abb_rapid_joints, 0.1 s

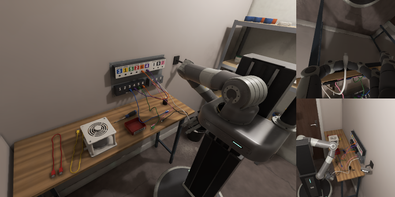R joints 103 95 -43 117 -17 -119 -31, -147 -306 784, 40 -57 -72, 90 37 21, 5, tips 0 -16 157, 30 106 171, 0 13 158, -30 97 176. Torso joints 919. Base. Camera 655 163 1562, -52 -66 -55, -81 58 7
MoveAbsJ [102.9,95.3,-42.6,116.9,-17.1,-118.7,-30.9], vmax, fine, tool0;
g_MoveTo 5.4;
Set_thumb [0.0,-15.9,156.7];
Set_index [30.3,105.8,171.4];
Set_middle [0.0,12.8,158.2];
Set_ring [-30.3,96.5,175.5];
Set_torso [919.2];
Set_base [0.0,0.0,0.0];

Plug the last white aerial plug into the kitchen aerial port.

MoveAbsJ [102.0,92.6,-46.2,120.1,-17.7,-123.1,-36.4], vmax, fine, tool0;
g_MoveTo 0.0;
Set_thumb [0.0,1.3,145.5];
Set_index [30.3,102.2,172.9];
Set_middle [0.0,-14.9,139.3];
Set_ring [-30.3,94.0,176.4];
